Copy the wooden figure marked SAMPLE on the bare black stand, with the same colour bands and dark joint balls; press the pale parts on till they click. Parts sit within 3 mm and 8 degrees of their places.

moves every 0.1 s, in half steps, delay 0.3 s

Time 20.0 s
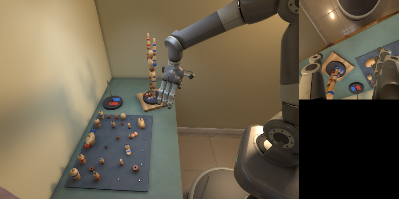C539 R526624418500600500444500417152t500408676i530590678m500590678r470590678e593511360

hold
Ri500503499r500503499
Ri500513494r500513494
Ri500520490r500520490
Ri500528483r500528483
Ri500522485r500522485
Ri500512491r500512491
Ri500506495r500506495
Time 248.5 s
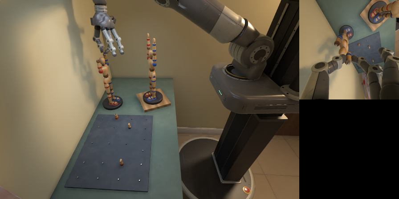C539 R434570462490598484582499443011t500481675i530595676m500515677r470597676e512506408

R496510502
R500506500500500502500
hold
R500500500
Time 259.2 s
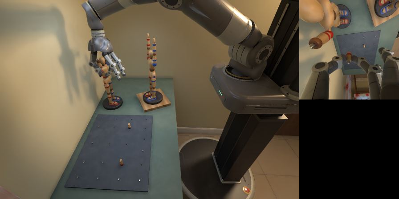C539 R435586431496599484596500472010t500481675i530595676m500515677r470596676e516502384

R475450548500512500500
R484478531498508500500
R491500513
R496510504
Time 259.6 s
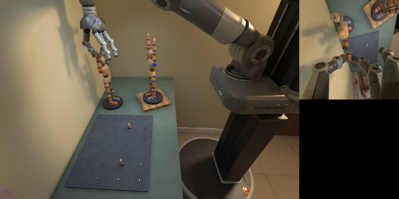C539 R428569445495599485592498461010t500481675i530595676m500515677r470596676e512505399

R498508500
hold
R500502500
hold
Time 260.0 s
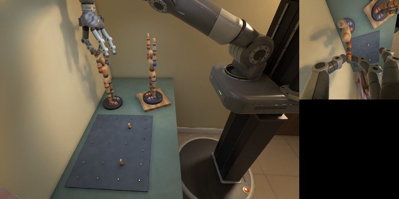C539 R426570446495599484591498459010t500481675i530595676m500515677r470596676e511507402

hold
R502504500502500502500
R502510500502500504500
R500512498
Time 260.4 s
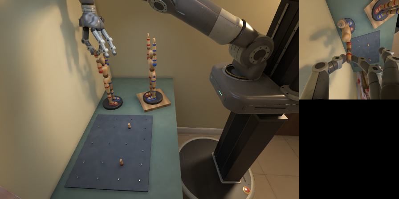C539 R426570446495599484591498459010t500481675i530595676m500515677r470596676e511507402

R500512500
R500514500
R500512500
hold
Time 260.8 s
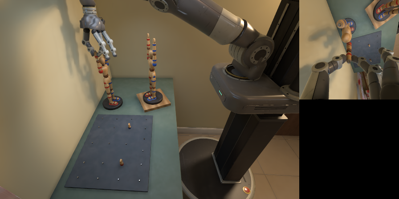C539 R427573446493599485591500459010t500481675i530595676m500515677r470596676e512506400

hold
hold
R500506500
R500510500
R500514500
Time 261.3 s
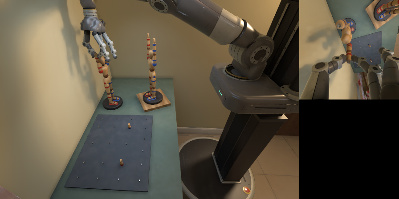C539 R427574446493599485591500459010t500481675i530595676m500515677r470596676e511507399

R500518500
R500522500
R500524500
R500524500
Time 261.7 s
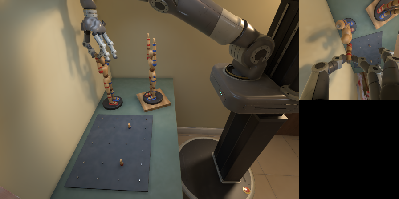C539 R427574446493599485591500459010t500481675i530595676m500515677r470596676e511507399

R498522500
R498512500
R500500500t500519492m500469485r500499500
R500498500
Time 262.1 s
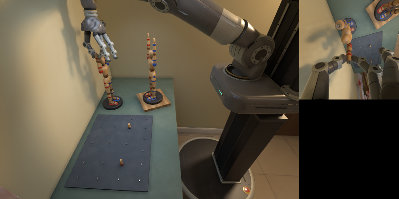C539 R427575446493599485591501459010t500481675i530595676m500515677r470596676e511507399

hold
Rt500518492m500470485
Rm500471486
Rt500513495m500478490
Rt500504498m500492497
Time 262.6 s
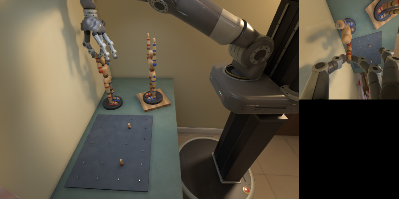C539 R427574446493599485591500459012t500480675i530595676m500516677r470595676e511507399

Rt500499500m500501500
Rt500498500m500502500
Rt500497500m500503500
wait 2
Ri500508496m500503500r500509496
Ri500517491m500503500r500519490
Rt500499500i500517490r500522486
Rt500499501i500516489r500518487
Ri500514490r500511491
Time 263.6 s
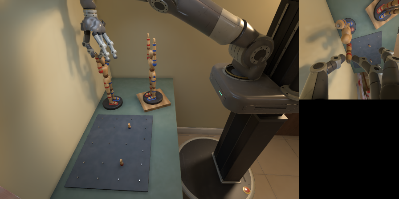C539 R427574446493599485591500459020t500477675i530599674m500520678r470600674e511507399

Rt500499501r500508494
R500498500i500507495m500501500
R498486498502500500500
R496474494504498498500t500501500m500500501r500501499
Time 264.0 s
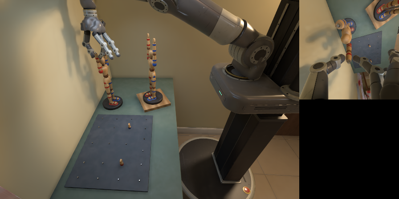C539 R427574446493599485591500459022t500476676i530618662m500522678r470620661e511507399

R495468484508496495500t500504499i500500499m500495499r500499501
R496476472512494495500t500501500i500502498m500500501r500500499
R501506456516492495500i500504496m500499500
R508542443520490493500i500503497m500501500r500501499e500506416
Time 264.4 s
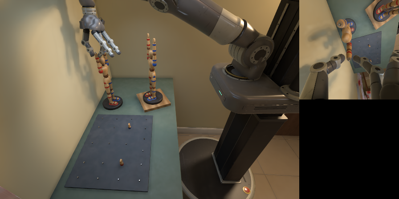C539 R426570445495599487592500460023t500476676i530623659m500522678r470624657e512506399

R511572435523490490500i500505496r500503497
R515590431525488490500r500503497
R527596434525488492500r500504496
R538594439525488492500r500503497
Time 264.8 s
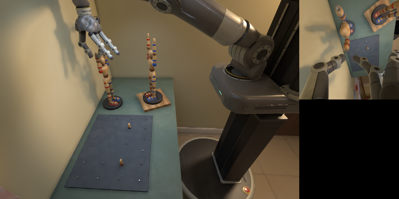C539 R427575435500600500594500466020t500477676i530621661m500521678r470621660e512507382

R548594442523490492500r500503497
R556594446524490494500i500502498
R562594449524488494500
R567592451526488494500r500503497
